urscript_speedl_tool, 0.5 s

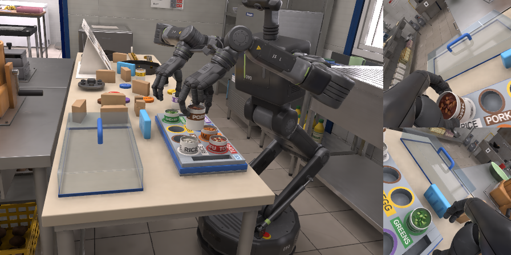R -56 343 1156, 0 100 0, -76 0 -65, 61, tips 15 8 125, 24 84 125, 6 84 126, -10 41 60, -22 40 54. L 35 303 893, 0 100 0, 89 0 46, 45, tips 15 -15 124, 24 -75 125, 6 -75 126, -10 -43 56, -22 -42 50. Base. Camera 457, 3 37 93, 100 -8 0

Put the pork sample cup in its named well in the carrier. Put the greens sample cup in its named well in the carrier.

speedl(in_tool([-0.221, -0.100, -0.007, -0.01, 0.01, -0.22]), a=5) # right
rq_move(93) # right
set_thumb([0.000, 0.000, 0.000]) # right
set_index([0.000, 0.000, 0.000]) # right
set_middle([0.000, 0.000, 0.000]) # right
set_ring([0.000, 0.001, 0.001]) # right
set_little([-0.001, 0.000, 0.002]) # right
speedl(in_tool([0.116, -0.006, 0.077, 0.01, 0.01, 0.13]), a=5) # left
rq_move(175) # left
set_thumb([0.000, 0.000, 0.000]) # left
set_index([0.000, 0.000, 0.000]) # left
set_middle([0.000, 0.000, 0.000]) # left
set_ring([0.000, 0.000, 0.000]) # left
set_little([0.000, 0.000, 0.000]) # left
set_base([0.000, 0.000, 0.000])
